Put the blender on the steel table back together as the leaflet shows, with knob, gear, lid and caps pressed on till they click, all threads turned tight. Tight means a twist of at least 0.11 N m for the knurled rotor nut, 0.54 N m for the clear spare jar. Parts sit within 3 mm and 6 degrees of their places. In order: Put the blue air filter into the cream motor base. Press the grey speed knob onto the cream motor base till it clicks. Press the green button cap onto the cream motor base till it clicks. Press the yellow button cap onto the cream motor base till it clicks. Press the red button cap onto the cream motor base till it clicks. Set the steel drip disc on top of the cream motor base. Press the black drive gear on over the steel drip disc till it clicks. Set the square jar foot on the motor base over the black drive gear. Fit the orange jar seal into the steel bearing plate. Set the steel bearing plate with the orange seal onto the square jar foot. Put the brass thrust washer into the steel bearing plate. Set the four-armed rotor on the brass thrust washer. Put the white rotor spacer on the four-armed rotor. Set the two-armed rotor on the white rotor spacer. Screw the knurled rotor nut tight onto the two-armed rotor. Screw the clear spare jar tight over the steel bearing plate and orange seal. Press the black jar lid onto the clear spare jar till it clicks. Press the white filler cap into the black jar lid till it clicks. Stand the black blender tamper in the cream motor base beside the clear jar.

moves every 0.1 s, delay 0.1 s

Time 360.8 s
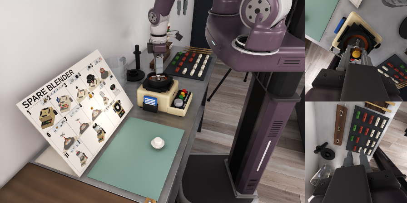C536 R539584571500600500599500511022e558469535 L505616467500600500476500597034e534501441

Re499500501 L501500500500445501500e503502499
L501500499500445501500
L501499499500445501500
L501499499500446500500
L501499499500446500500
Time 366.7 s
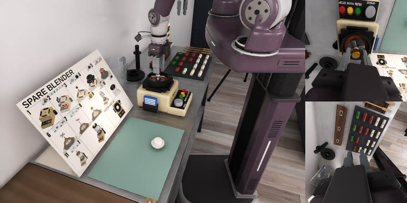C536 R539584571500600500599500511022e558470535 L505616467500600500458500409033e534501441

L501499499500455500500
Re500500502 L501499499500447500500e502502498
L501500498500445500500
L500499499499446501500
L501499499499446500500
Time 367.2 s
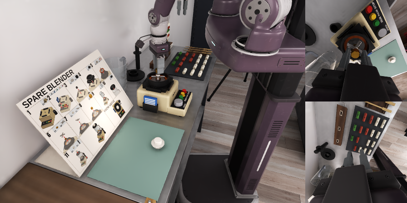C536 R539584571500600500599500511022e558469535 L505616467500600500545500411033e534502441

L501499499500445500500
L501500499500445500500
L501500499500445500500
L501499499500445501500
L500499499499445501500
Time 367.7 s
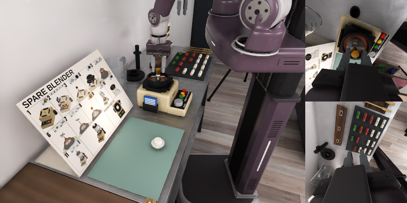C536 R539584571500600500599500511022e558469535 L505616467500600500599500483033e534501441

L500499499500445500500
L501500499500445500500
L501499499500445500500
L501499499500445500500
Re500500502 L500499499500445500500e502502498
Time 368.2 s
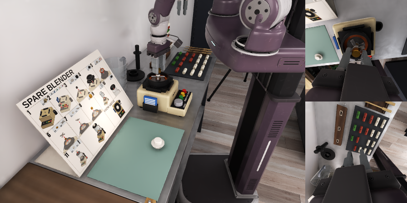C536 R539584571500600500599500511022e558469535 L505616467500600500556500583033e534501441

L501500499500445500500
L501499499500445501500
L501499499500445501500
L501499500500445500500
L501500499500446500500
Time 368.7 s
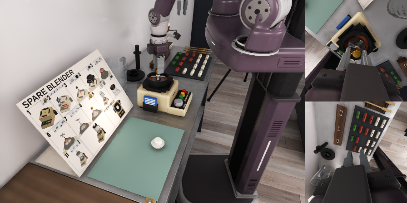C536 R539584571500600500599500511022e558469535 L505616467500600500456500590033e534501441

L500500499500446500500
L500499499500445500500
L501499499500445501500
L501499499500445501500
L501499499500445500500
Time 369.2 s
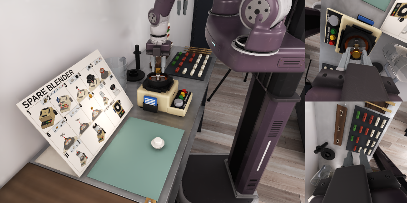C536 R539584571500600500599500511022e558469535 L505616467500600500400500508033e534501441

L501499499500451500500
L501499499500462500500
L500499499500476500500
hold
L501500499500498501467
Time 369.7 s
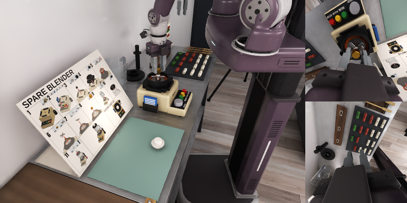C536 R539584571500600500599500511022e558469535 L505616467500600500418501442033e534501441

hold
hold
hold
L501500499500507500500
L501502499500518500500
Re500500501 L501502499500531500500e501505500
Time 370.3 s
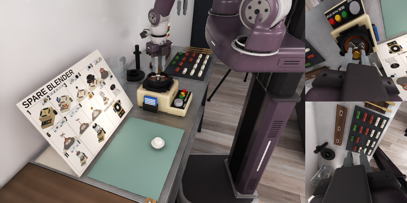C536 R539584571500600500599500511022e558469535 L505616467500600500418500443024e534501441

L501503499500544500500
L501503499500553500500
L502503499500555500500
L502503499500555500500
L502503499500556499500
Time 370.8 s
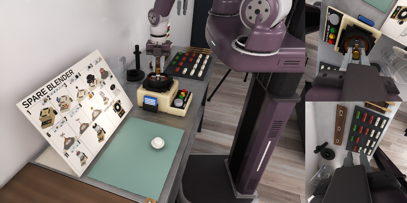C536 R539584571500600500599500511022e558469535 L504616467500600500403500523024e534501441

L502503499500556499500
L503503499500556499500
L503503498500556499500
L503503498500555499500
L503503498500555499500
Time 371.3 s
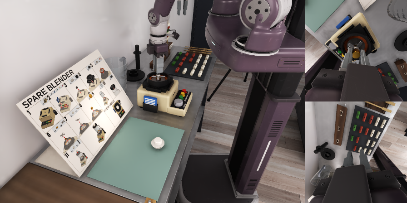C536 R539584571500600500599500511022e558469535 L504616467499600500471500596024e534501442

Re500500501 L503503497500556499500e501504499
L503503497500556499500
L503503497500556499500
L502503497500556499500
L501503497500555499500
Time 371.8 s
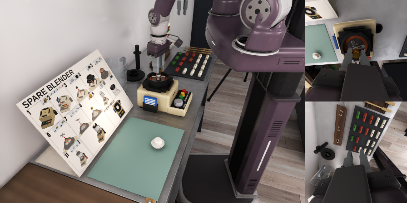C536 R539584571500600500599500511022e558469535 L505616467499600500568500573024e534502441

L501503497500555499500
L501503498500556499500
L501503498500556499500
L500503498500556499500
L500503498500555500500
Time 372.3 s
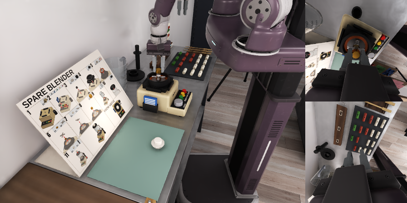C536 R539584571500600500599500511022e558469535 L505616467500600500598500478024e534501441

L500503498500555500500
L500503498500556499500
Re500500502 L500503499500556499500e501504499
L500503499500555500500
L500503499500555500500
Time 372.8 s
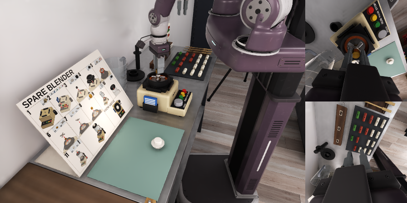C536 R539584571500600500599500511022e558469536 L505617467500600500531500405024e534502441

L500502499500550500500
L500501500500539500500
L500500500500525500500
hold
hold
